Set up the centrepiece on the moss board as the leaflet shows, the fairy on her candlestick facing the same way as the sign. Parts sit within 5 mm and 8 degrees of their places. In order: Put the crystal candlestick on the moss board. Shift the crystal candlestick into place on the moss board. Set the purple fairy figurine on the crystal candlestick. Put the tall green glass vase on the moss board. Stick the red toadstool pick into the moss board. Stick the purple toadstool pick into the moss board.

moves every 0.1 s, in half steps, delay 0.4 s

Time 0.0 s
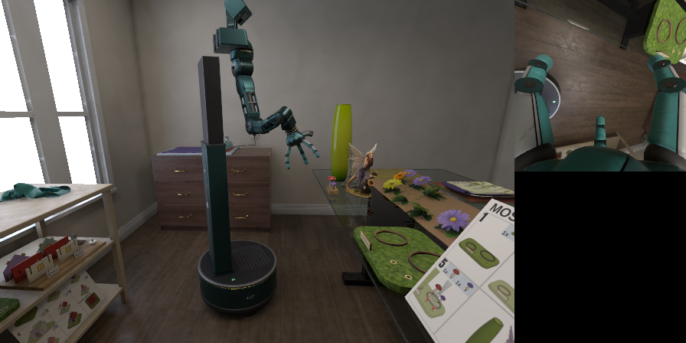C514 R556563537531588465466476409148t500416653i573542653m427542653e497523595

hold
B500500498
B500500493
B500500486
B500500479
R499500499 B500500472
B500500466
B500500459
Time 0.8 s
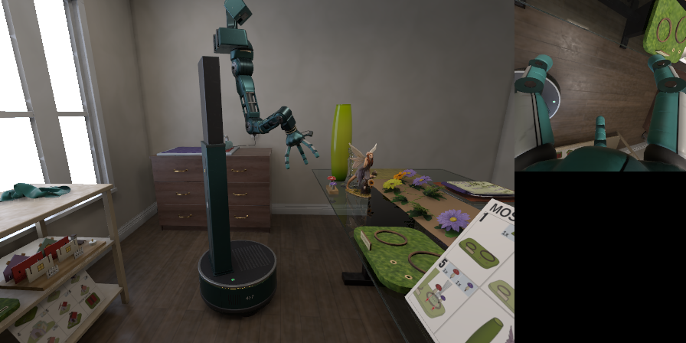C514 R555563536531588465465476409148t500416653i573542653m427542653e497523594

B500500453
B500500447
B500500442
R499500499 B500500437
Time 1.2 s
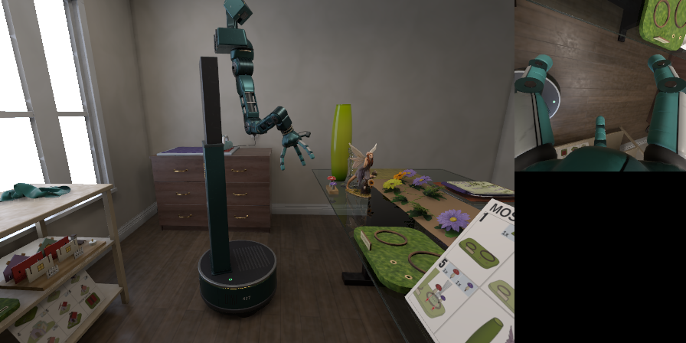C514 R548563528528588463458476412148t500416653i573542653m427542653e496523592

B500500432
B500500428
B500500423
B500500420
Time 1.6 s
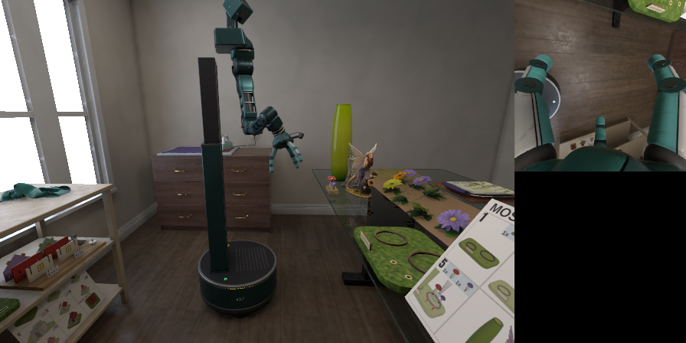C514 R532563514521588458443476422148t500416653i573542653m427542653e491523586

B500500417
B500500415
B500500413
B500500411
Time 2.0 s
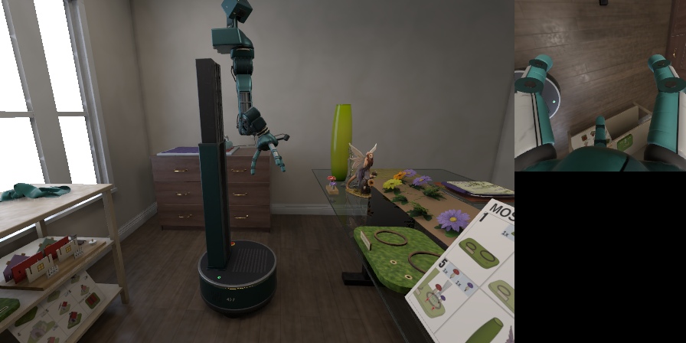C514 R508563502511588455427476436148t500416653i573542653m427542653e484523581

B500500410
B500500410
B500500411
B500500413
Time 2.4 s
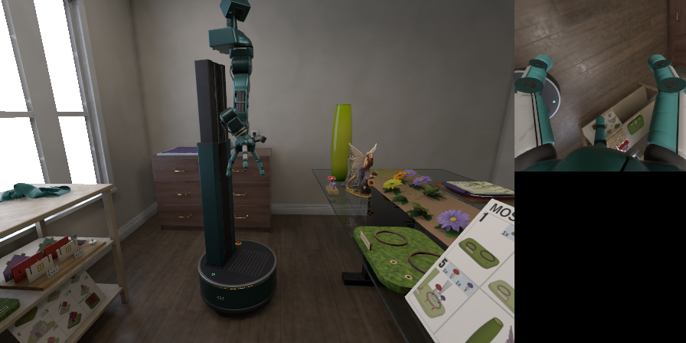C514 R483563494501588453415476453148t500416653i573542653m427542653e478523577

B500500414
B500500416
B500500419
B500500422
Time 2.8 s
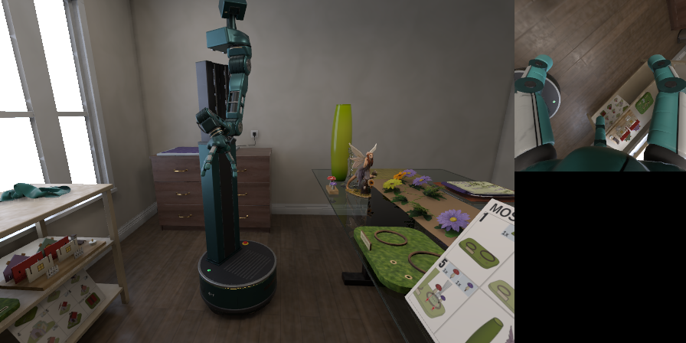C514 R452563493489588455406476476148t500416653i573542653m427542653e468523574

B500500426
B500500430
B500500435
B500500440
